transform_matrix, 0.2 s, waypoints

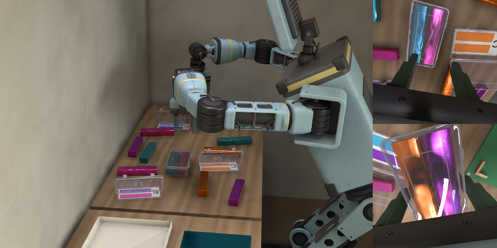R 619 -313 151, -1 -1 -100, -71 -70 1, 87. L 546 115 159, -1 1 -100, -99 -17 1, 55. Base. Camera -27 1970 950, 27 -89 -37, -96 -29 0
right matrix: 0.702 -0.712 -0.008 0.619 -0.712 -0.702 -0.006 -0.313 -0.002 0.010 -1.000 0.151; gripper: 0.087
left matrix: 0.172 -0.985 -0.008 0.546 -0.985 -0.172 0.008 0.115 -0.009 0.006 -1.000 0.159; gripper: 0.055
base: 0.000 0.000 0.000

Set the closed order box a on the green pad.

right matrix: 0.568 -0.823 -0.009 0.622 -0.823 -0.568 -0.004 -0.334 -0.002 0.010 -1.000 0.141; gripper: 0.084
